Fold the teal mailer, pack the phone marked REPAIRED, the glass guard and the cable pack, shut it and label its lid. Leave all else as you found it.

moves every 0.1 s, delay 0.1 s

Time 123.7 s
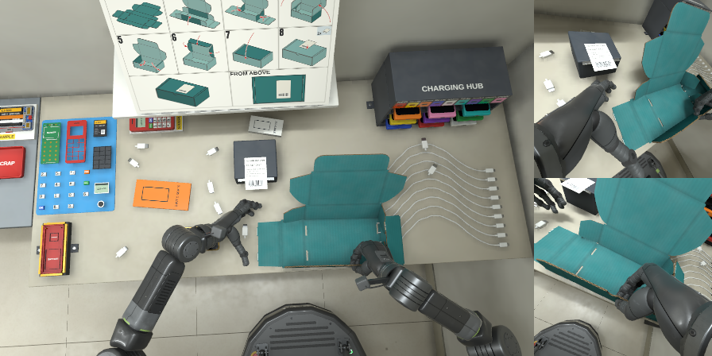C578 R560778253471593479495520598000t515535623i520547623m505547623r489543556l478541551e638761202 L494771271571561465483466407096t515536606i521370607m504370608r485385614l468390598e421739194

Ri498496498 Lr498513503l497512506
Ri498497499 Lr501513502l497512505
Ri498495498 Lr502513501l498513504
Rt501526489i498493497 Lr502513501l500512504
Lr502513500l502512503
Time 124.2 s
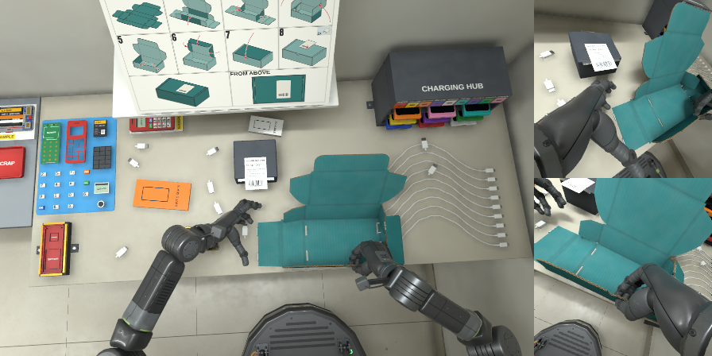C578 R561778253471593479495520598000t515535623i523548624m505548623r489543556l478541551e638761202 L494771271571561465483466407096t515536606i521370607m504370608r482406619l462409608e421739194

Lr501513499l504511502
Lr501513498l504511501
Lr502512498l504511501
L504503501r502512497l504511500
L511508505500501500500r502512496l505511499
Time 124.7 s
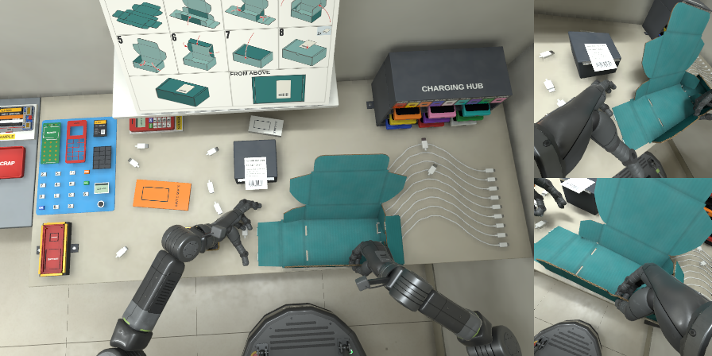C578 R560778253471593479495520598000t515535623i522547624m505547623r489543556l478541551e638761202 L494771271571561465483466407096t515536606i521370607m504370608r485428617l467429612e421739194

L518513507r501511496l505511499
L524514507500502500500r501511495l505511498
L527512504500502500500r501510495l504510497
L530509501500502500500r502510494l504510497
L529505498r502509494l504510496
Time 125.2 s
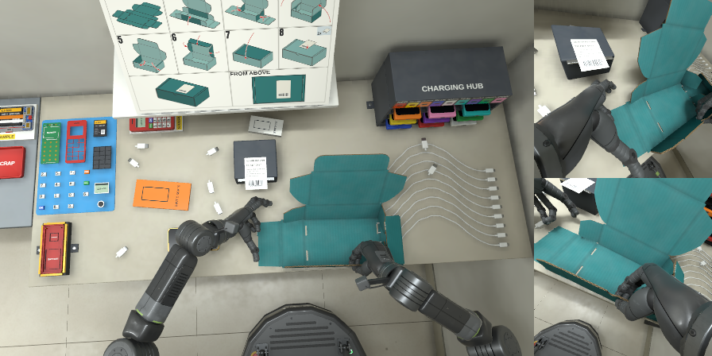C578 R560778253471593479495521598000t515535623i522547624m505547623r489543556l478541551e638761202 L502777273570560463481466408096t515536606i521370607m504370608r487444611l474444610e427742199

L529503495r501509493l504510495
L527501494r501509493l504509495e508500507
L525499496r501508492l504509494
L524497498r502507492l504508494
L522498498r501507492l503506495
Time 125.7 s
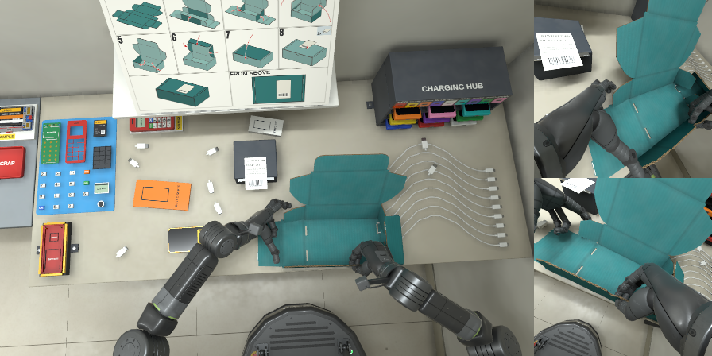C578 R560778253471593479495520598000t515535623i522547624m505547623r489543556l478541551e638761201 L515778272570560462480466408096t515536606i521370607m504370608r489458600l479459603e431744203

L520499498r501506491l503504495
Rt502526489i498492496 L518499499r501506491l502503496
L517498499r500505491l502502496
L516498498r500505491l502502496
L514497495500498500500r500504491l502501497
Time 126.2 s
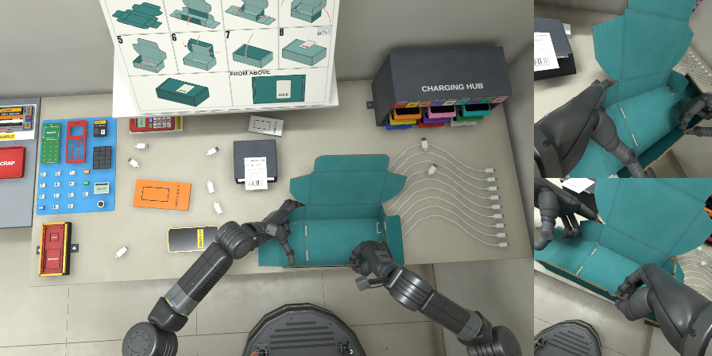C578 R560778253471593479495521598000t515535623i522547623m505547623r489543556l478541551e638761201 L525778272570560462480466408096t515536606i521370607m504370608r491467587l481467595e436745206

L512496492501492500500r501503491l502501497
L511495490502487500500r501501493l502501497
L511496489502484500500r500500494l502501497
L511496490502484500500r500499495l502500497
L512497490502485500500l502500497
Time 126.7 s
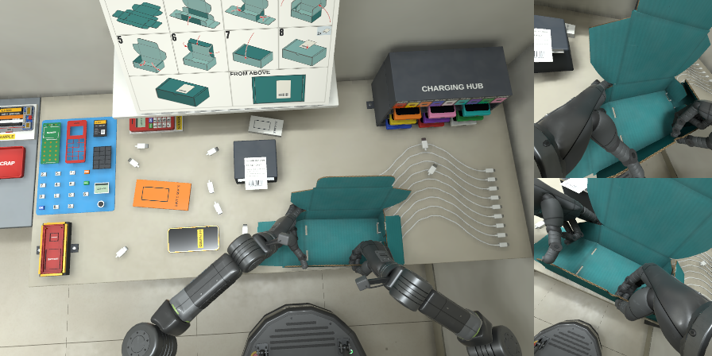C578 R560778253471593479495521598000t515535623i522547623m505547623r489543556l478541551e638761201 L531777269575561474494467406096t515536606i520370607m504370608r492471575l482470589e435745205

L512497491502485500500r500499496l502500497e502508497
L513498492502485500500r499498496l502500497
L511500494504487500500l501500497
L507502497506492501500r499498497l501500497
L504505499508496502500r500499498l501500497
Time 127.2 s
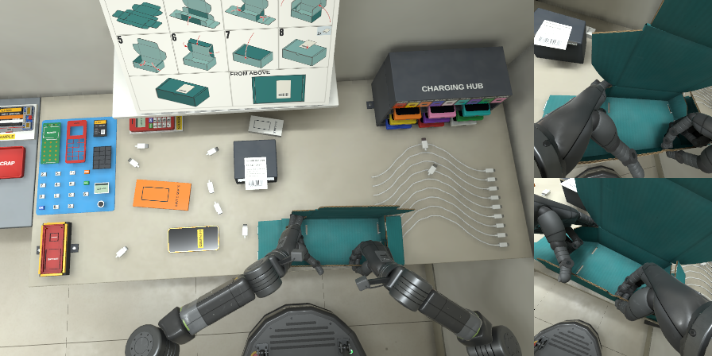C578 R561778253471593479495521598000t515534623i522547623m505547623r489543556l478541551e638761202 L536776266579562496518471406096t515536606i520369606m504368607r491468569l483471584e436750203

L502506500508499502500l502500497
L502507500509499502500m500501501l502500497
L502506500509499502500l502500497
L503505500507499502500l501500497
Ll501499497
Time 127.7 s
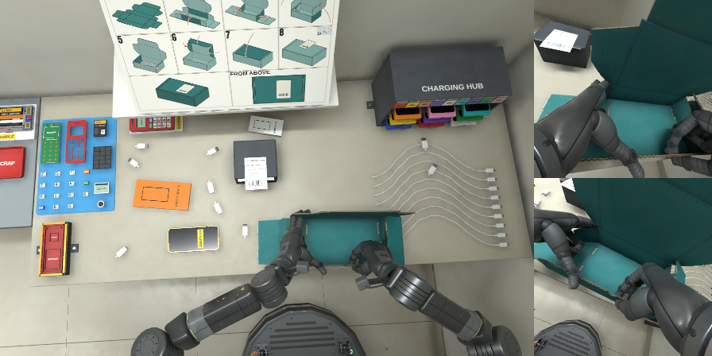C578 R561778253471593479495520598000t515535623i522547623m505547623r489543556l478541551e638761202 L537779267577563508523484404096t517537606i520369606m504369608r491467567l483471580e438755200

Lt497499501m500499500l501499497
Ll501499497
Lm501500500l501500496
Rt502519493i499494497m500490494 Lt496498501i501501501l501500496
Rt501507498i500498499m500496498 Ll501499496
Rt500499500i500501500m500501500
Rt500499500
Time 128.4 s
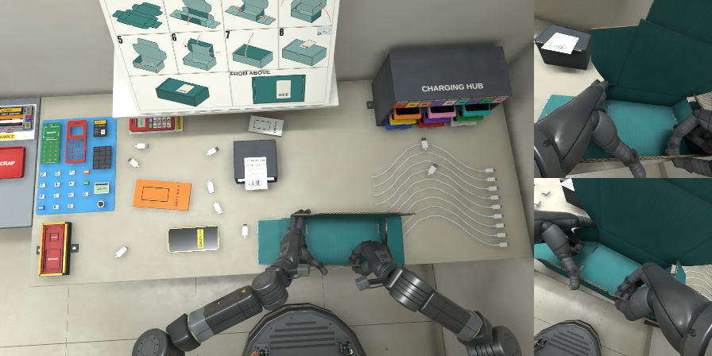C578 R561778253471593479495520598000t515533623i522547623m505547623r489543556l478541551e638761201 L537779267577563510523487404096t518538605i520369606m505369608r491467567l482470573e438756199

Rt500499500i500502500m500502500
Rt500499499i500503500m500503500
Rt500495500i500509501m500509501r500499501l500499501
Rt500493501i501513502m500513502r501497503l500499504
Ri501512502m501512502r500498506l500499503
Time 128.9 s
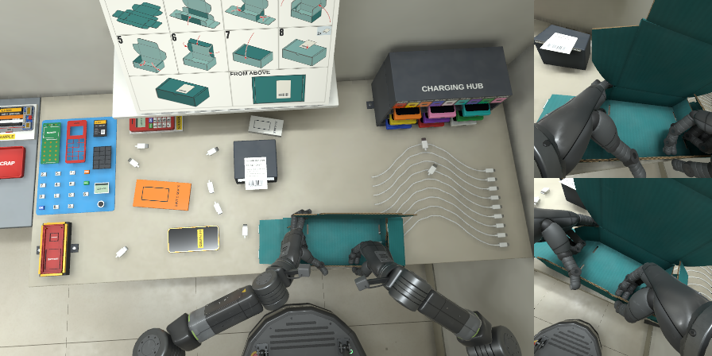C578 R561779253471593479495521598013t515528623i522556624m505556624r490541557l478541552e638761201 L537779267577563510523487404096t518538605i520370607m505369608r491467567l482470572e438756200

Rt500499501i501508501m501508501r500499504l501499506
Rt500503500r500500503l501499504
R500498499500503500500r500501504l501499504
R501497499500505500500i500501500r500500504
R501495498r500501503
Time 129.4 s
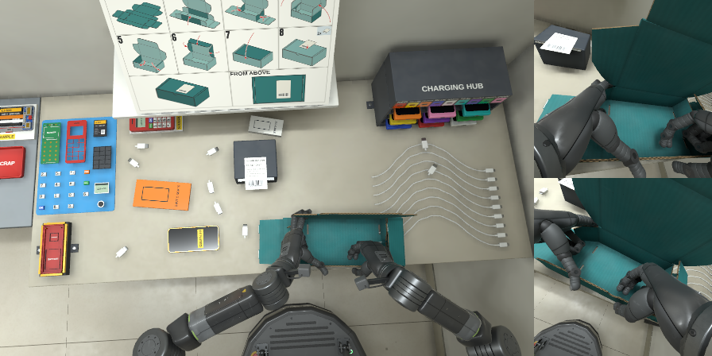C578 R561779253470593479497521598021t515528624i523564625m506564625r490540563l479539558e638761201 L537779267577564510523487404096t518538605i520370607m505369608r491467567l482470572e438756200

R501493498500502500500r500500502l500500501
R501487498
R501482499
R500476499
R500474499
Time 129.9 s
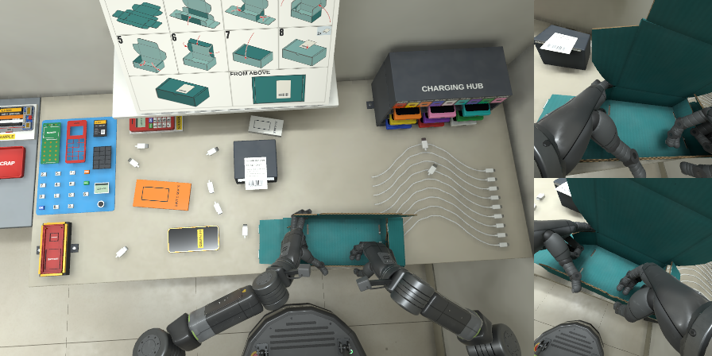C578 R561773252470593480500521598021t515528624i523564625m506564625r490540566l478539560e638760203 L537778267577564510523487404096t518538605i520370607m505369608r491467567l482470572e438756200

R500480499
hold
hold
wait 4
R500499498
hold
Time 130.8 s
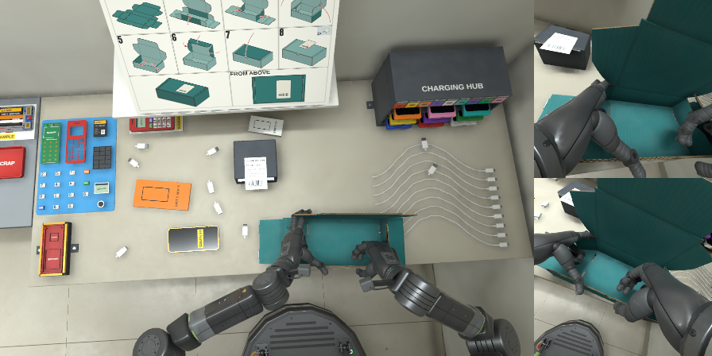C578 R561767252470593480500521598021t515528624i523564625m506564625r490540566l478539560e637758206 L537779267577564510523487404096t518538605i520370607m505369608r491467567l482470572e438756200

hold
hold
R506486502508492505500t500497500i500504500m500504500
R512472504517483510500t500491500i500510500m500510500
R520464504523476514500t500486500i500515500m500515500
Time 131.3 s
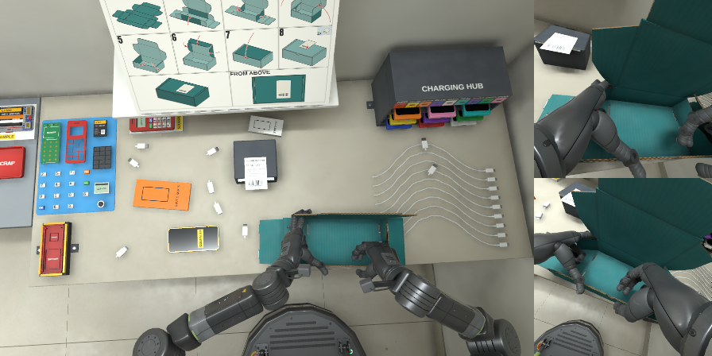C578 R561766252469593481497519598022t515528624i523565625m506565625r490540566l478539560e638757205 L537779267577563510523487404096t518538605i520370607m505369608r491467567l482470572e438756200

R524466502525473515500t500485500i500515500m500516500 L500504499l501499496
R529473501525473515500
R533479501526473515500m500505500e543480445
R535488502524475515500 Ll501499496
R536494504523477514500e514501460
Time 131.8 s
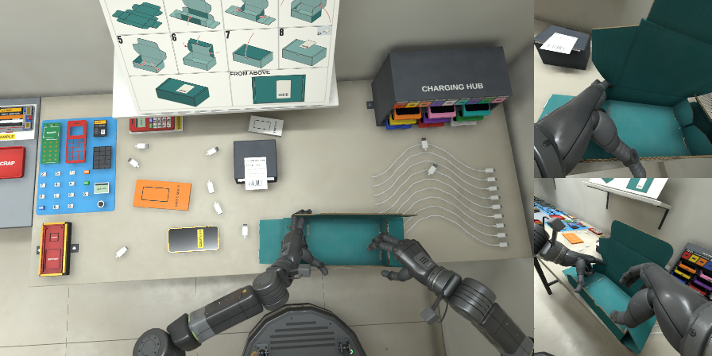C578 R572752254451587500456476587057t514511624i523583625m506583625r490540566l478539560e658751185 L537779267577564510523487404096t518538605i520370607m505369608r491467567l481469569e438756200

R535500504521479513500e490528474 Ll501499497
R535506506522477513500e474542489
R538512508524474515500
R537517511526472516500
R533523512527471516500
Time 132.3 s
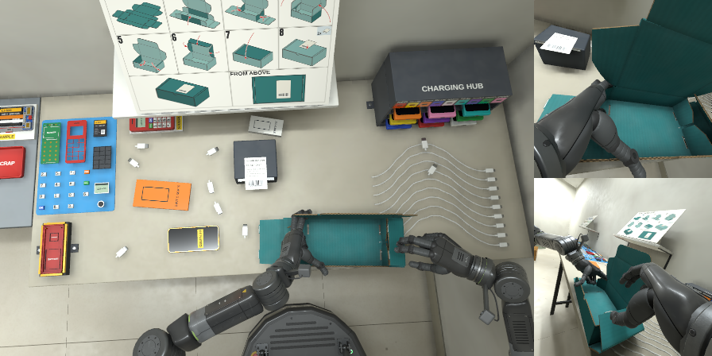C578 R589752257431572507440437549058t514511624i523583625m506583625r490540566l478539560e655761174 L537779267577564510523487404096t518538605i520370607m505369608r491467567l481468566e438756200

R525527513526472515500
R513532513519480510500
R502534512511488505500
R493536509504494501500
R487532506
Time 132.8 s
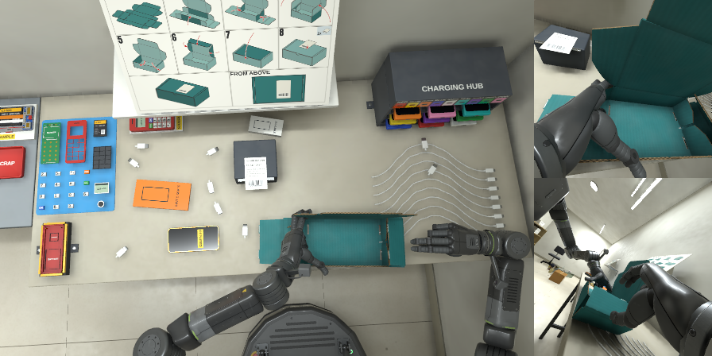C578 R599765263415553502447415502058t514511624i523583625m506583625r490540566l478539560e640767191 L537779267577564509523487404096t519538605i520370607m505369608r491467567l481468566e438756200

R479522503
R475510501500500498500
R475499500500500493500
R478495500500500488500
R481494500500500486500
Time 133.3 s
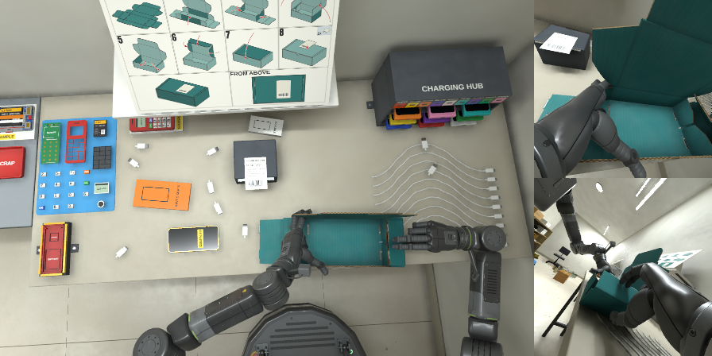C578 R590774265417555500445417500058t514511624i523583625m506583625r490540566l478539560e635770193 L537779267577564509523487404096t519538605i520370607m505369608r491467567l481468566e438756200

R482497499500500486500
R482500499500500487500
R483502500500500487500e506495501
R484504500500501487500t501500501
R486504500500501488500
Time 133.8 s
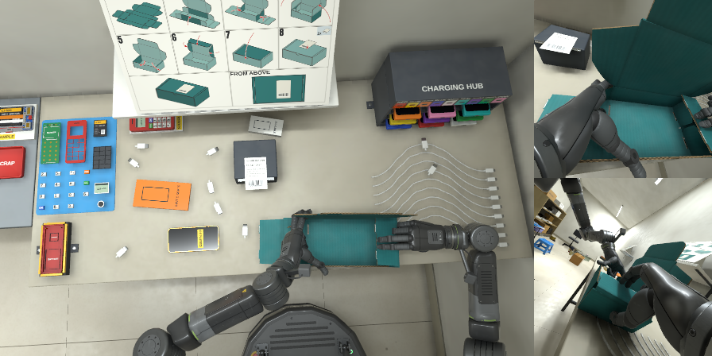C578 R582774265431573500427431500058t514510624i523583625m506584625r490540566l478539560e637768194 L537779267577564509523487404096t519538605i520370607m505369608r491467567l481468566e438756200

R491503499500500492500
hold
Rt500505500i500498500m500498500
Rt500508500i500496500m500497500r500500498l501500498
Rr500500497
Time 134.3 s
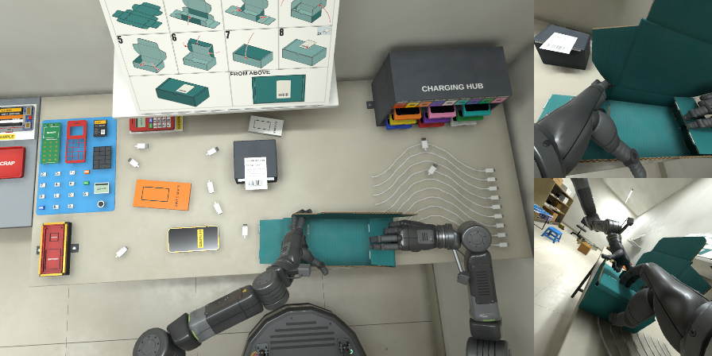C578 R580776265441580501420441500060t515508625i523583625m506583625r490540566l478539560e638767194 L537779267577564509523487404096t519538605i520370607m505369608r491467567l481468566e438756200

Rt501508500i500497500m500497500l501500497
Rt501508500i500497500m500497500r500500497
Rr500500497l500500498
Rl500500498
R498499499t501507499r500501498l500501498
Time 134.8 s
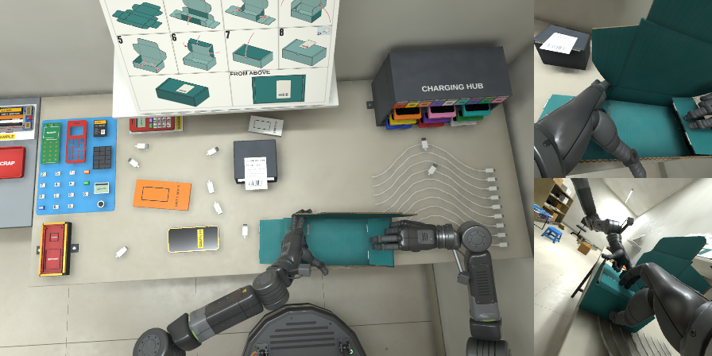C578 R580776265441580501420441500053t515511625i523578625m506579625r490540562l479539556e638767194 L537779267577564510523487404096t518538605i520370607m505369608r491467567l481468566e438756200

R497499499500500499500r500501500l500501499
R496499499500500496500
R495500499500500487500r500500502l500500501
R494502499500500479500
R494503500500500474500t501509500i500496500m500496500
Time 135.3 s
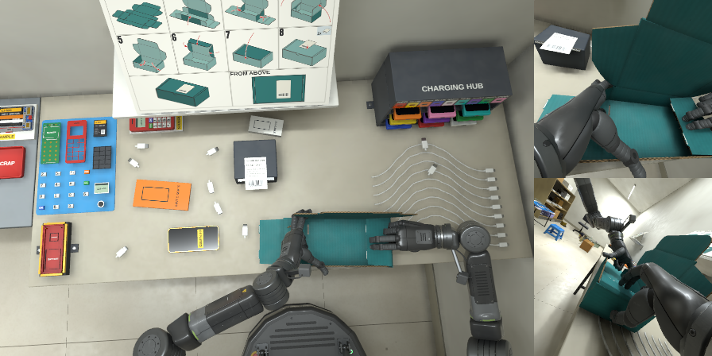C578 R579776265446584500416446500051t515512624i523578625m506579625r490541561l479540555e639766195 L537779267577564510523487404096t518538605i520370607m505369608r491467567l481468566e438756200

R495503500499500472500l501500501
R497503499499500472500i500496500
R497502499500500473500t500508499i500496499m500496499
R498502499500500475500t500509499i500495499m500495499
R499501499500501478500t500509498i500494499m500495499r500500499l500500499
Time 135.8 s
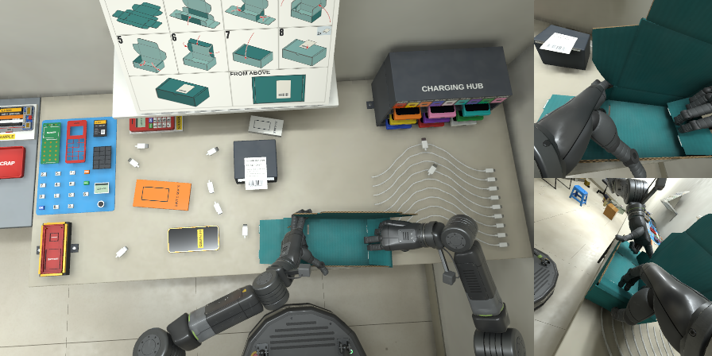C578 R579779265487599500401487500040t515519624i523573625m506574625r490541562l479540556e641758203 L537779267577564510523487404096t519538605i520370607m505369608r491467567l481468566e438756200

R500500499500501486500t500510498i500494499m500495499
Rt500510498i500494499m500494499 Ll501498497
Rt500511498m500493498
Rt501512498i499494499m500492498r500501499
Rt501513497i499493499m500491498l500500499 Ll501499499
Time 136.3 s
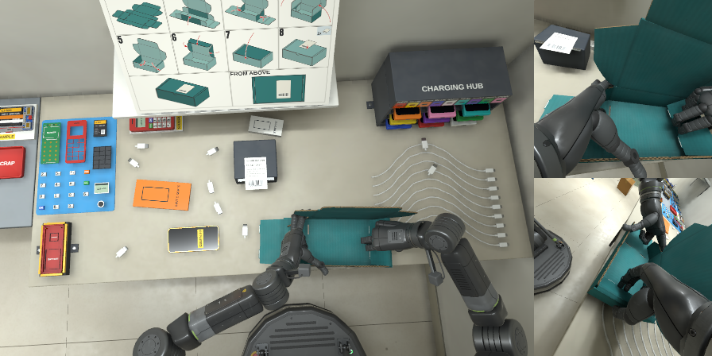C578 R579780265508600500400508501035t515522624i524570625m506573625r490541561l479540555e639754207 L537779267577564510523487404096t519538605i521370607m505369608r491467567l481467563e438756200

R501500500500500496500t501515497i499492499m500490498
R501500500500500490500
R502500500500499489500t501517496i499491498m499489497r499500499
R502499499t501518496i499490498m499488497l500501499
R504499499t501519495i499489497m499487496r500500498
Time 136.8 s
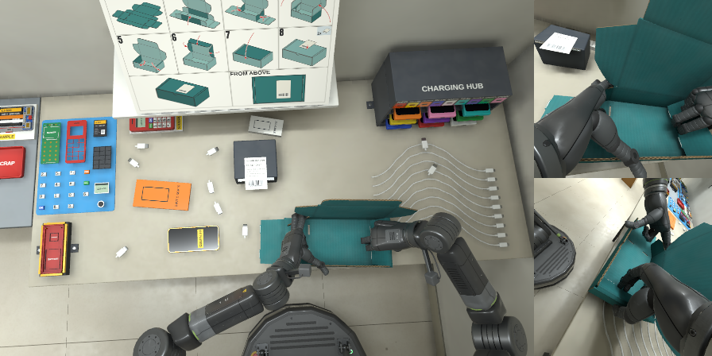C578 R580780265516599500401516501031t515524624i524569625m507571625r490542560l479540555e638753209 L537779267577564510523487404096t519538605i521370607m505369608r491467567l481466563e438756200

R505498499
Rt501519494i499489497m500490497l501500499
R500498499t501516495i499492499m500495499
R499498499t501515495i499493499m500495499r500501499
Rt501516495i499493499m500494499l500500499
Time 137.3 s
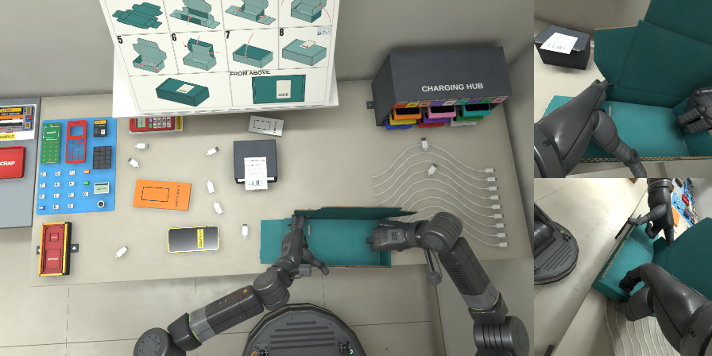C578 R582780265518598500402518501008t516535622i523559623m506559622r490542559l479541553e639752209 L538779267577564510523487404096t519538605i520369607m505369608r491467567l481466563e438756200

Rt501518494i499491498m500493499
Rt502519493i499490497m500492498r499500499l500501499
Rt502522491i498488496m499491497
R497499499500500500500t502524490i498487495m499490496
R498503499500500498500t502526489m499489495r500501499l500500499
R499507499500500496500i498487495
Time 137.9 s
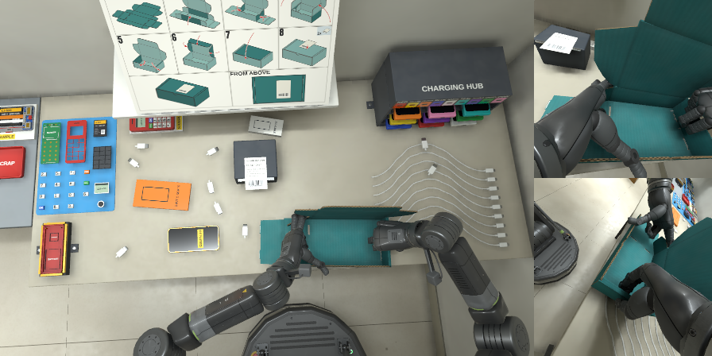C578 R582780265518598500402518501004t515537623i523556624m506556623r490542557l478542552e639752209 L537779267577564510523487404096t519538605i520369607m505369608r491467567l481466563e438756200

R499509499500500495500i498488495r500501499
R499511499500500495500
R500511499t503528487m500491496
hold
R501510499
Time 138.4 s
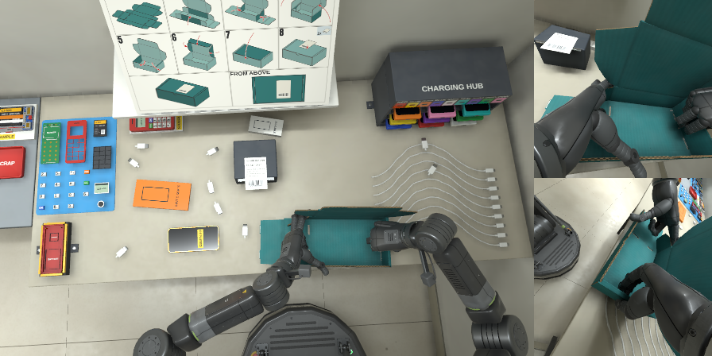C578 R582781265524597501403524501004t515535623i523554623m506554622r490543556l478541551e638752210 L537779267577564510523487404096t519537605i521369606m505369608r491467567l481466563e438756200

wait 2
R501511499t503524491i499493498m499493498
R501514499t502520493i499494499m499495499
R501516499t502517494i499496499m499496500
R501516499t502516495m499497500
R501511499t502514495i499496498m500498499
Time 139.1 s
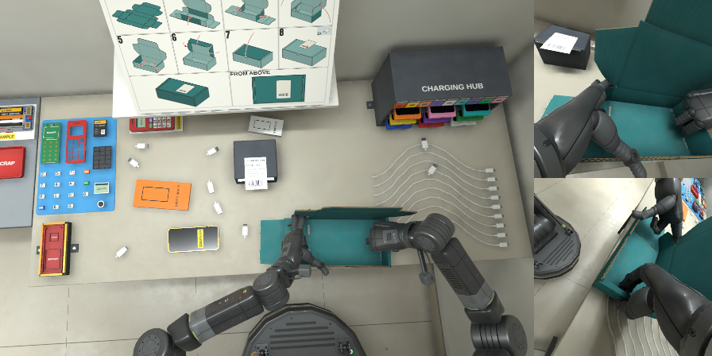C578 R582783265524597501403524501005t515535624i523554624m506554623r490543556l478542551e638753210 L537779267577564510523487404096t519538605i521369606m505369608r491467567l481466563e438756200

R501510499499500499500t501514496i500497499m500498499
Rt501513495i500498499
Rt501513496m500499500
hold
Rt501513496
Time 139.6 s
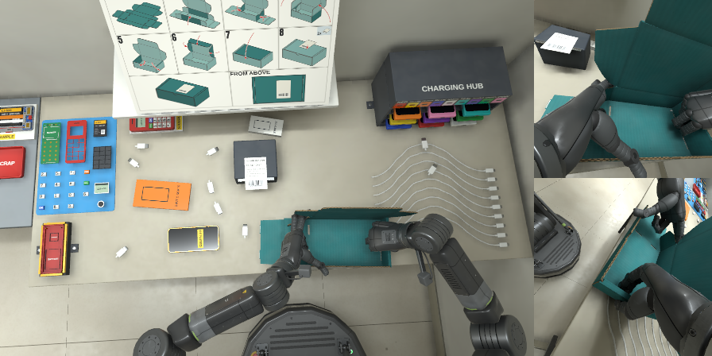C578 R582784265525597501403525501005t515534624i523554624m506554623r490544555l478542551e638753210 L537779267577564510523487404096t519538605i521369606m505369608r491467567l481466563e438756200

hold
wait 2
R502505499
R502503499
hold
R501503499
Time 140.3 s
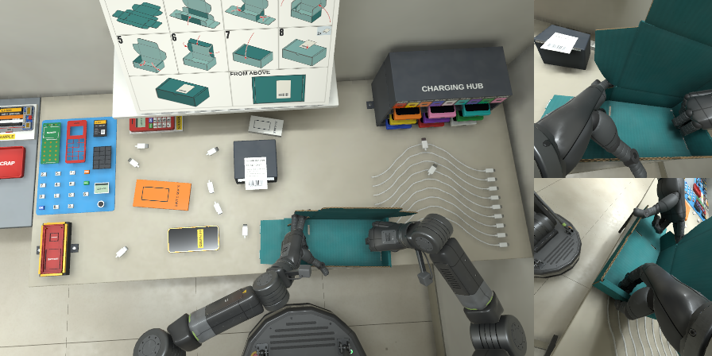C578 R582784265525597501403525501006t515534624i523554624m506555623r490544555l478542551e638753210 L537779267577563510523487404096t519538605i521369606m505369608r491467567l481466563e438756200

Rt501512497
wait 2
Rt500506499i500499500m500499500
Rt500500499i500499500m500499500r500500501
Rt500499500i500501500m500501500r500500501
Rt500498500i500502500m500502500r500500501
Rt500498500i500503500m500503500r500500501
Rt500498500i500503500m500503500r500500501
Rt500492500i500510501m500511501r500500503l500499503
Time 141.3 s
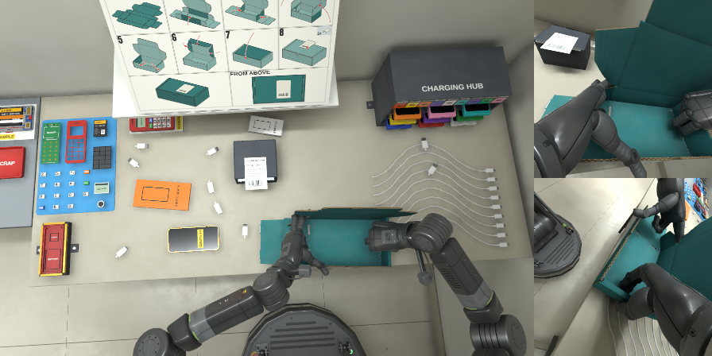C578 R582784265525597501403525501012t515531624i523558624m506558623r490544555l478542551e638753210 L537779267577564510523487404096t519538605i521369606m505369608r491467567l481466563e438756200

Rt500493500i500511501m500511501r500497507
Rm500509501r500497511l501498506
Ri500505500m500504501r500497509
R503502499i500502500m500502501r500497509l500500503
Rr500499507l500500502
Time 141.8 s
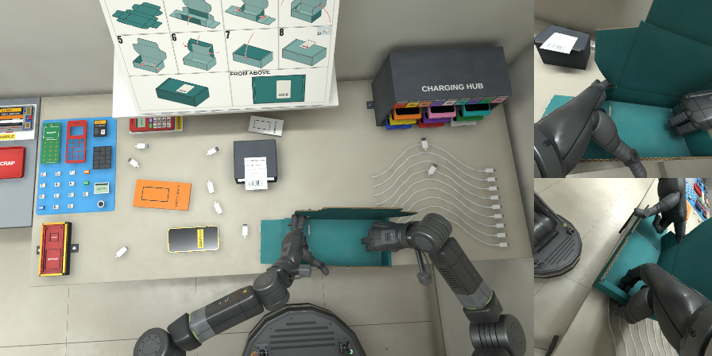C578 R582785265525597500403525501030t515524624i523569625m506569625r490541565l478539557e638753210 L538779267577564510523487404096t519538605i521369607m505369608r491467567l481466563e438756200

R502498499i500502501r500499507
R501494499
R501492499l501500501
Rr500500503
Ri500499500r500500501
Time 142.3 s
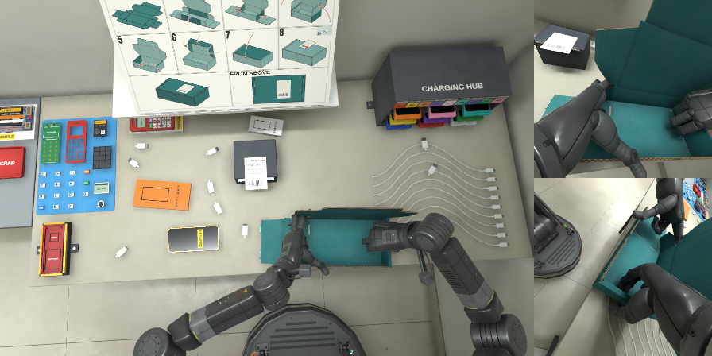C578 R582783265525597500403525501032t515524624i523571626m506570625r490540572l479539559e638753210 L538779267577564510523487404096t519538605i521369607m505369608r491467567l481466563e438756200

Rl500500501
Rr500499498
R501498500500500501500t500497500i500503500m500503500
R502490499500500503500t500492500i500508500m500509500r500499497
R503481498500501506500t500486500i500514500m500514500r500500496
R503471498500501509500t500483500i500517500m500517500r500499495
